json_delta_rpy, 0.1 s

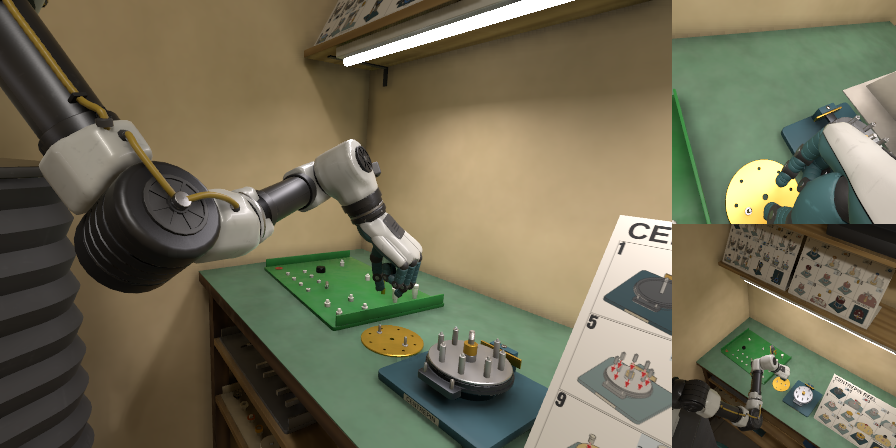R 432 -494 99, 21 19 -96, 11 -98 -17, 8, tips 15 30 125, 16 63 126, 6 43 75, -10 41 66, -22 39 59. Base. Camera -167 -672 323, 89 42 -19, 44 -90 4

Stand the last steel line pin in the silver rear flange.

{"arm": {"position": {"x": 12.9, "y": 17.5, "z": -3.5}, "rotation": {"roll": 0.1, "pitch": -3.0, "yaw": 1.4}}}
